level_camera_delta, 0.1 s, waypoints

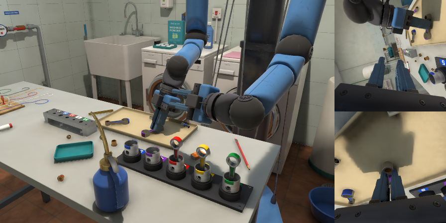R -41 420 833, -34 91 -25, 58 0 -81, 10. L 25 263 698, -67 12 73, -24 90 -37, 26. Base. Camera 441, 0 40 92, 100 0 0

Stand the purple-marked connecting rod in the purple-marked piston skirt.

R500484499500499500490 L497501504499500500500 B499500500
